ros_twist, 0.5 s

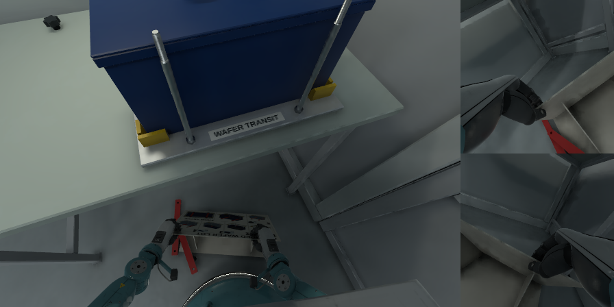R 343 -104 251, 24 31 -92, 96 -20 18, 0, tips 16 41 123, 20 53 125, 5 56 124. L 400 175 251, 13 -17 -98, -97 20 -16, 0, tips 15 -40 124, 20 -53 125, 5 -54 125. Base. Head -8 62. Camera 281 -9 1046, 47 -6 -88, -14 -99 0

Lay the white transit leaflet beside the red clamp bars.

right_twist: {linear: {x: 0.021, y: -0.003, z: 0.009}, angular: {x: 0.00, y: 0.00, z: 0.00}}
right_gripper: {position: 0.000}
right_thumb: {thumb_x: 0.000, thumb_y: 0.000, thumb_z: 0.000}
right_index: {index_x: 0.000, index_y: 0.000, index_z: 0.000}
right_middle: {middle_x: 0.000, middle_y: 0.000, middle_z: 0.000}
left_twist: {linear: {x: 0.020, y: -0.004, z: 0.009}, angular: {x: 0.00, y: 0.00, z: 0.00}}
left_gripper: {position: 0.000}
left_thumb: {thumb_x: 0.000, thumb_y: 0.000, thumb_z: 0.000}
left_index: {index_x: 0.000, index_y: 0.000, index_z: 0.000}
left_middle: {middle_x: 0.000, middle_y: 0.000, middle_z: 0.000}
cmd_vel: {linear: {x: 0.000, y: 0.000}, angular: {z: 0.000}}
head: {pan: 0.00, tilt: 0.00}
